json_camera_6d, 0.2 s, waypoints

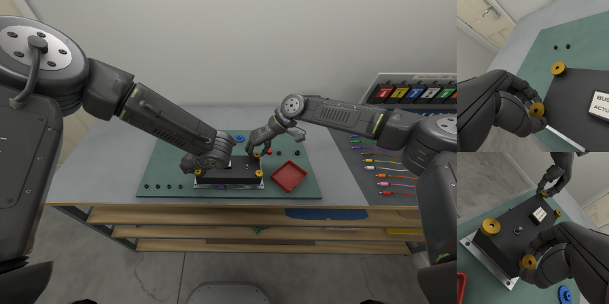R 103 8 615, 2 66 75, -99 10 -7, 19, tips 13 24 104, 20 56 105, 5 56 105, -8 35 47, -19 35 43. L -99 64 567, 0 66 75, 84 41 -36, 19, tips 13 -23 104, 21 -54 106, 5 -54 105, -9 -35 47, -18 -35 43. Base. Head 0 49. Camera 562, 0 -66 -75
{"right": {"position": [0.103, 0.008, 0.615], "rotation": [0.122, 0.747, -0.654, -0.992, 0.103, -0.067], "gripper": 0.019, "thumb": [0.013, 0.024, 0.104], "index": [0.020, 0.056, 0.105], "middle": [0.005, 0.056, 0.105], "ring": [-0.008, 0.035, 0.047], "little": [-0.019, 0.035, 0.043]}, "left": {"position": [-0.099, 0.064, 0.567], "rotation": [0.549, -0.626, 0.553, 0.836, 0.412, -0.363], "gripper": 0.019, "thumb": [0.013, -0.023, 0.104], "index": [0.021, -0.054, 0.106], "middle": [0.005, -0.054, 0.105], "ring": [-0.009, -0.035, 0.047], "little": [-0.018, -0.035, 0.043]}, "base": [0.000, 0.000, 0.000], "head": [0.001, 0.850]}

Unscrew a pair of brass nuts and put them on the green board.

{"right": {"position": [0.102, 0.008, 0.614], "rotation": [0.606, 0.598, -0.524, -0.795, 0.460, -0.395], "gripper": 0.005, "thumb": [0.014, 0.037, 0.101], "index": [0.019, 0.050, 0.104], "middle": [0.005, 0.048, 0.103], "ring": [-0.008, 0.034, 0.048], "little": [-0.018, 0.034, 0.043]}, "left": {"position": [-0.098, 0.062, 0.567], "rotation": [0.051, -0.749, 0.660, 0.999, 0.040, -0.032], "gripper": 0.004, "thumb": [0.014, -0.037, 0.100], "index": [0.019, -0.044, 0.103], "middle": [0.005, -0.047, 0.102], "ring": [-0.009, -0.035, 0.048], "little": [-0.018, -0.034, 0.044]}, "base": [0.000, 0.000, 0.000], "head": [-0.015, 0.850]}
